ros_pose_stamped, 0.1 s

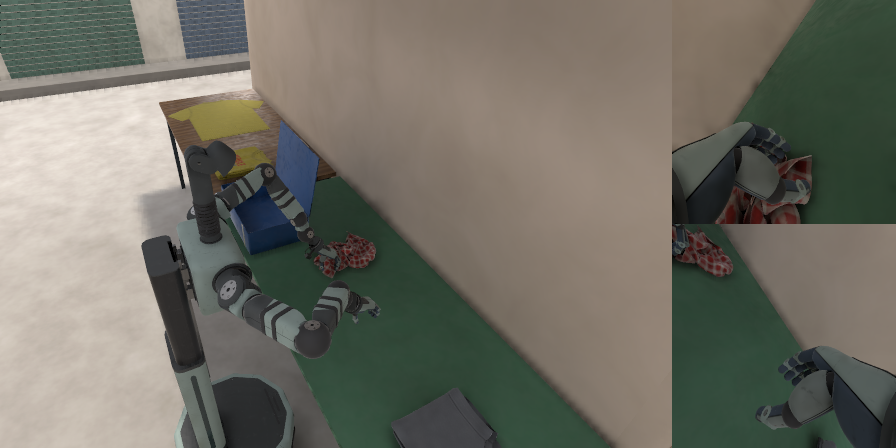R 466 -270 186, 8 1 -100, 98 17 8, 49, tips 13 9 105, 18 71 106, 3 70 105, -11 71 102. L 534 134 52, -3 -6 -100, -94 34 1, 42, tips 13 -12 105, 18 -66 105, 3 -67 105, -11 -67 103. Base. Camera -94 -1123 1330, 37 71 -59, 89 -45 2
right_pose: {position: {x: 0.4662, y: -0.2695, z: 0.1859}, orientation: {x: 0.644, y: 0.764, z: 0.028, w: 0.029}}
right_gripper: {position: 0.0490}
right_thumb: {thumb_x: 0.0127, thumb_y: 0.0088, thumb_z: 0.1049}
right_index: {index_x: 0.0177, index_y: 0.0706, index_z: 0.1057}
right_middle: {middle_x: 0.0031, middle_y: 0.0701, middle_z: 0.1054}
right_ring: {ring_x: -0.0105, ring_y: 0.0711, ring_z: 0.1022}
left_pose: {position: {x: 0.5339, y: 0.1342, z: 0.0521}, orientation: {x: 0.573, y: -0.819, z: 0.016, w: 0.031}}
left_gripper: {position: 0.0422}
left_thumb: {thumb_x: 0.0126, thumb_y: -0.0116, thumb_z: 0.1047}
left_index: {index_x: 0.0177, index_y: -0.0661, index_z: 0.1054}
left_middle: {middle_x: 0.0033, middle_y: -0.0667, middle_z: 0.1053}
left_ring: {ring_x: -0.0106, ring_y: -0.0674, ring_z: 0.1025}
base: {forward: 0.0000, left: 0.0000, turn_left: 0.000}

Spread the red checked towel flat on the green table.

right_pose: {position: {x: 0.4666, y: -0.2695, z: 0.1857}, orientation: {x: 0.644, y: 0.764, z: 0.028, w: 0.028}}
right_gripper: {position: 0.0494}
right_thumb: {thumb_x: 0.0127, thumb_y: 0.0086, thumb_z: 0.1049}
right_index: {index_x: 0.0176, index_y: 0.0704, index_z: 0.1057}
right_middle: {middle_x: 0.0031, middle_y: 0.0703, middle_z: 0.1055}
right_ring: {ring_x: -0.0105, ring_y: 0.0706, ring_z: 0.1022}
left_pose: {position: {x: 0.5350, y: 0.1332, z: 0.0339}, orientation: {x: 0.573, y: -0.819, z: 0.016, w: 0.030}}
left_gripper: {position: 0.0420}
left_thumb: {thumb_x: 0.0127, thumb_y: -0.0113, thumb_z: 0.1045}
left_index: {index_x: 0.0178, index_y: -0.0653, index_z: 0.1054}
left_middle: {middle_x: 0.0032, middle_y: -0.0661, middle_z: 0.1053}
left_ring: {ring_x: -0.0106, ring_y: -0.0679, ring_z: 0.1025}
